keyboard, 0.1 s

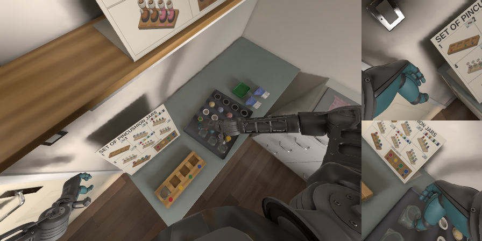R 158 763 232, 0 100 1, -85 -1 52, 59, tips 15 10 124, 23 84 126, 6 84 126, -10 41 66. L -449 662 -69, -2 100 0, 58 1 -82, 29, tips 15 -25 124, 24 -69 125, 6 -69 126, -10 -40 66. Base. Head -19 69. Camera 871, 0 93 36, 100 0 0

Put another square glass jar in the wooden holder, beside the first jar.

R> f8
